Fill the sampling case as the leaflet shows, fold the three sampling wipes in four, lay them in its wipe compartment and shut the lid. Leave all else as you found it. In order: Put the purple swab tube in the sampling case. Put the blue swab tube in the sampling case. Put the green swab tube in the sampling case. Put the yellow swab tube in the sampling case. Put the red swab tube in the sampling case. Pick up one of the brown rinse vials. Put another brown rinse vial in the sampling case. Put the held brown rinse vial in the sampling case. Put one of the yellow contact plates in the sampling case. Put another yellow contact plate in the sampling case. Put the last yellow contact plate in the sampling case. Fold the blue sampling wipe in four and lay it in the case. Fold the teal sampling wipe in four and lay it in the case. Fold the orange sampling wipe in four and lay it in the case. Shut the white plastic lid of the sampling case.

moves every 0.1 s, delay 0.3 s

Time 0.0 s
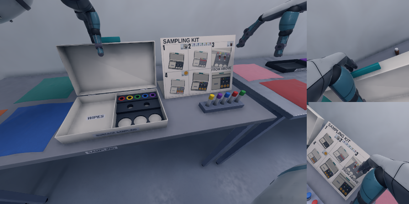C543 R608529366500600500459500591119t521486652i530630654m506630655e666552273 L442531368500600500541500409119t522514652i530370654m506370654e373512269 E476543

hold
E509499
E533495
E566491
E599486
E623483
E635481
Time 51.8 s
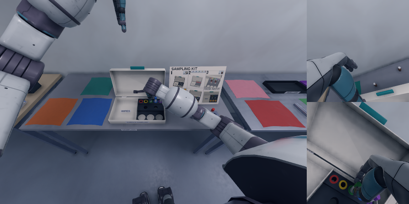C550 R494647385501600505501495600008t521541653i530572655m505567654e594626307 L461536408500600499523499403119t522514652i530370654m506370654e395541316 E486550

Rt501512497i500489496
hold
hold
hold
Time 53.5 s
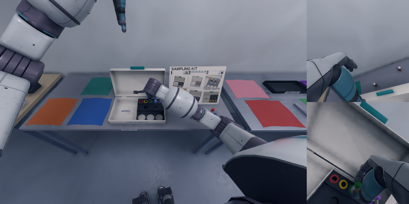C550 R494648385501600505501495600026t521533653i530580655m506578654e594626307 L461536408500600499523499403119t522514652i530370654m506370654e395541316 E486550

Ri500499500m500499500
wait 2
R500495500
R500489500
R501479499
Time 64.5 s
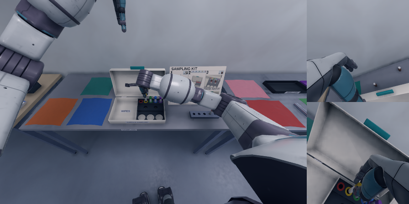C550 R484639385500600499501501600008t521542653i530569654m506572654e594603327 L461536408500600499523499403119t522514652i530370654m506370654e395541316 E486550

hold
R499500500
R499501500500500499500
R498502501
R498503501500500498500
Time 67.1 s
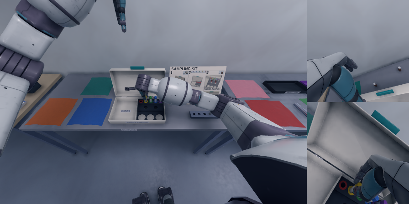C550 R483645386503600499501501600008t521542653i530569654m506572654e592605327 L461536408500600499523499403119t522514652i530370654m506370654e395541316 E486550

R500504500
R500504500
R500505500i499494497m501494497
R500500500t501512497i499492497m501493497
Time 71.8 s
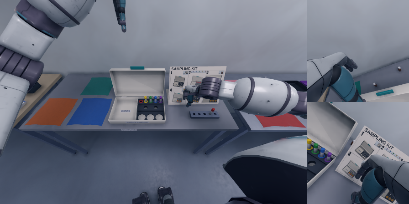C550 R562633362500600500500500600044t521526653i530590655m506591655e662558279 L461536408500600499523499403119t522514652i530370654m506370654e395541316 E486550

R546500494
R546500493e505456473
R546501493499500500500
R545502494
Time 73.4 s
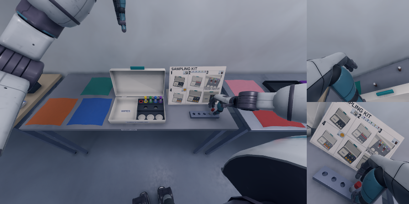C550 R606647356500600500500500600044t521526653i530590655m506591655e668526259 L461536409500600499523499403119t522514652i530370654m506370654e395541316 E486550

R499500499t500506500i500494500m500495500
Rt500505500i500494500m500495500
Rt500504500i500494500m500495500
Rt500504500i500494500m500495500
Rt500504500i500493500m500495500
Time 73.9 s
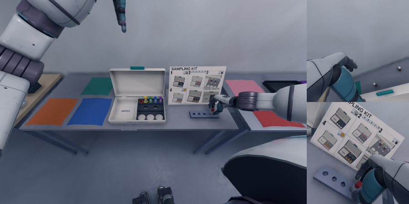C550 R606647355500600500500500600033t522531653i530584655m506586655e668526259 L461536409500600499523499403119t522514652i530370654m506370654e395541316 E486550

Rt500504500i500493500m500495500
Rt500504500i500493500m500495500
Rt500504500i500493500m500495500
Rt500504500i500493500m500494500
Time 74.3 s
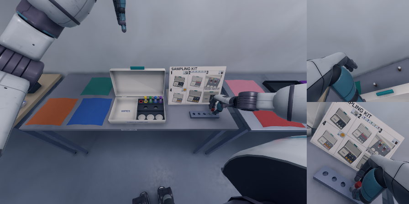C550 R606647355500600500500500600022t522536653i530577655m506580655e668526259 L461536409500600499523499403119t522514652i530370654m506370654e395541316 E486550

Rt500505500i500493499m500494500
Rt499500500i499498499m500494500
Rm500494500
Rt500506498i499495498m500499499
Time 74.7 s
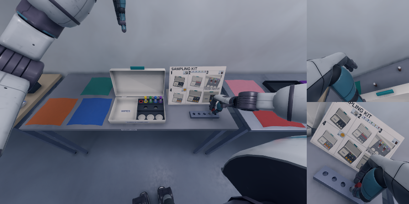C550 R606647355500600500500500600012t522539654i530570656m506573655e668526259 L461536409500600499523499403119t522514652i530370654m506370654e395541316 E486550

Rt501513497i500491498m500499499
Rt502517496i500489497m500498498
Rt502515496
hold
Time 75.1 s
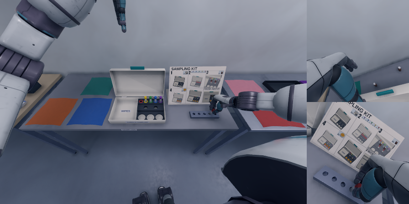C550 R606647355500600500500500600011t521538654i530568655m506570655e668526259 L461536409500600499523499403119t522514652i530370654m506370654e395541316 E486550

Rm500495497
R500499500
R500495500
R500490500t502514496i499489496
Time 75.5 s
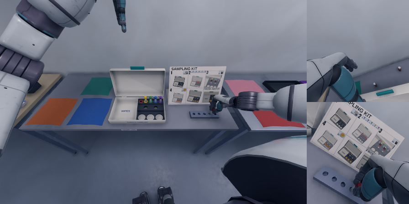C550 R606647355500600500500500600008t521541653i530567655m506571655e668526259 L461536409500600499523499403119t522514652i530370654m506370654e395541316 E486550

R500480500
R500470500
R499461500t502515496
R497457500
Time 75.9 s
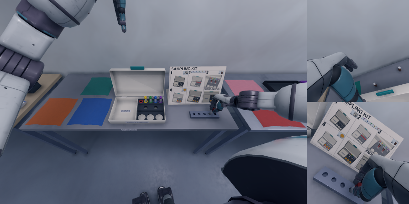C550 R606644355500600500500500600008t521541653i530567655m505571654e668522257 L461536409500600499523499403119t522514652i530370654m506370654e395541316 E486550

R485461502
R472469504500500500500t502517495i499488495m501494497
R462483505
R456495506
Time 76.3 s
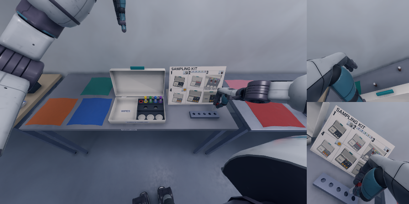C550 R605627356500600500500500600007t521541653i530567655m505571654e667513252 L461536409500600499523499403119t522514652i530370654m506370654e395541316 E486550

R453501507
R453501507
R453500506
R453500506
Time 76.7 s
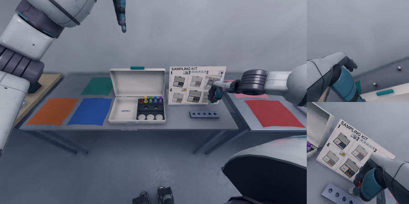C550 R587620358500600500500500600007t521541653i530566655m506571654e668526261 L461536409500600499523499403119t522514652i530370654m506370654e395541316 E486550

R453501506
R453501506e479559538
R453501506e474555539
R452501506e469552540
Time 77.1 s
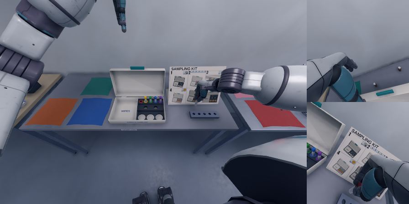C550 R567621361500600500501500600007t521541653i530566655m506571654e664552276 L461536409500600499523499403119t522514652i530370654m506370654e395541316 E486550

R453501506
R453501506
R453501506
R453500505
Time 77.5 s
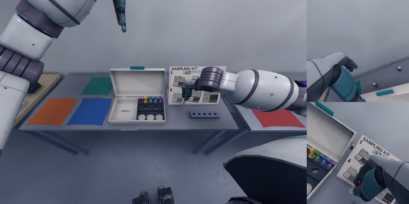C550 R546621363499600500501500600007t521541653i530566655m506571654e651574292 L461536408500600499523499403119t522514652i530370654m506370654e395541316 E486550

R453500505501500499500
R453501506e454525532
R453501506e455520530
R453501506e454517528
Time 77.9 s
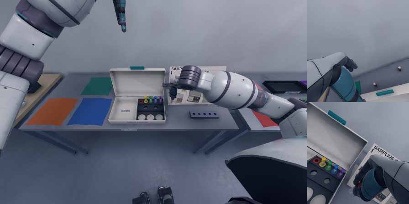C550 R526621366499600499501501600007t521541653i530566655m506571654e632590308 L461536408500600499523499403119t522514652i530370654m506370654e395541316 E486550

R453501505
R454500505
R454501505
R454501506e455508519
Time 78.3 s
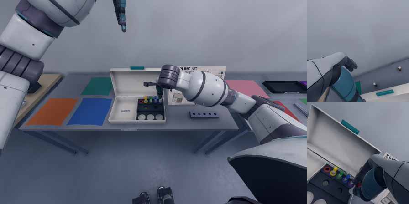C550 R506622369500600500501500600007t521541653i530566655m506571654e612598320 L461536408500600499523499403119t522514652i530370654m506370654e395541316 E486550

R455504509e457505517
R458508514
R470517523
R483524529
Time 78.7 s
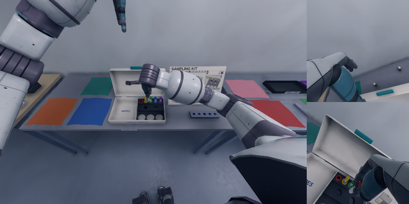C550 R485622371500600500501500600007t521541653i530566655m506571654e591602329 L461536408500600499523499403119t522514652i530370654m506370654e395541316 E486550

R494528525
R499528517e503506495
R501522508
R502514503
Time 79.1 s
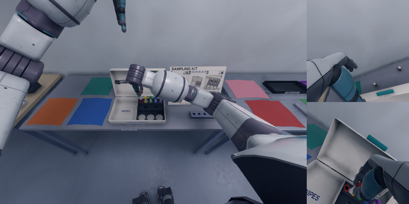C550 R474630381501600499501501600007t521541653i530566655m506571654e582605330 L461536408500600499523499403119t522514652i530370654m506370654e395541316 E486550

R502507500t504517495
hold
hold
hold
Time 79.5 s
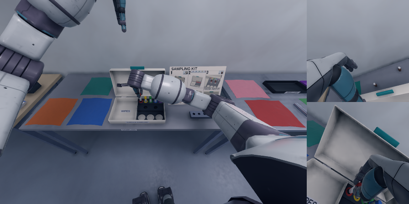C550 R474639385500600500501500600007t521541653i530566655m506571654e583607329 L461536408500600499523499403119t522514652i530370654m506370654e395541316 E486550

R500501501
hold
R499502501
R499502501499500500500
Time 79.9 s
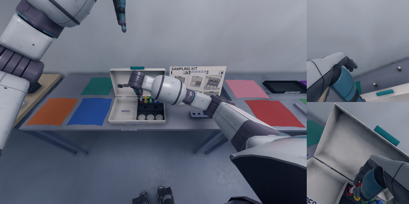C550 R474639385500600500501500600007t521541653i530567655m506571654e583607329 L461536408500600499523499403119t522514652i530370654m506370654e395541316 E486550

R500503502
R500502502
R500502501
hold
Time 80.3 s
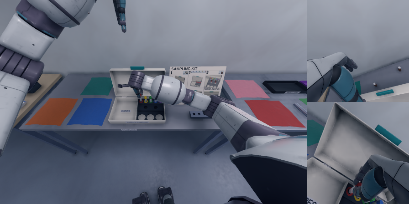C550 R474640386500600499501501600007t521541653i530567655m506571654e583607329 L461536408500600499523499403119t522514652i530370654m506370654e395541316 E486550

hold
R500500500
R500500500499500500500
hold
R500500501
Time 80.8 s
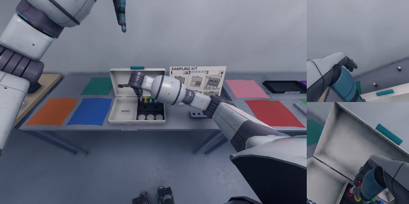C550 R474640386500600499501501600007t521541653i530567655m506571654e583607329 L461536408500600499523499403119t522514652i530370654m506370654e395541316 E486550

hold
R500502500
R500503500
R500504500
